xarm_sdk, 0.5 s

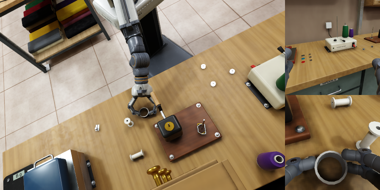R 567 -512 16, 56 -57 -60, -62 -77 15, 38, tips 0 -32 131, 12 20 129, -12 26 131. L 463 408 204, 80 -60 -7, -60 -79 -9, 126, tips 0 75 145, 12 -74 147, -12 -74 147. Camera 878 -541 779, -45 10 -88, 62 75 -23
right.set_servo_cartesian([566.5, -511.7, 15.7, 165.8, -51.8, -27.9])
right.set_gripper_position(257)
right.move_thumb(0.0, -31.9, 131.0)
right.move_index(11.5, 20.4, 129.1)
right.move_middle(-11.5, 26.4, 130.7)
left.set_servo_cartesian([463.0, 407.6, 203.8, -127.2, -83.3, -89.8])
left.set_gripper_position(850)
left.move_thumb(0.0, 75.2, 145.4)
left.move_index(11.5, -74.1, 146.5)
left.move_middle(-11.5, -74.1, 146.5)

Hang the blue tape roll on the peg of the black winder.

right.set_servo_cartesian([558.1, -490.1, 38.3, 167.5, -50.2, -34.7])
right.set_gripper_position(160)
right.move_thumb(0.0, -28.2, 129.8)
right.move_index(11.5, 21.0, 128.6)
right.move_middle(-11.5, 20.4, 129.2)
left.set_servo_cartesian([462.8, 407.7, 203.8, -127.0, -83.3, -90.0])
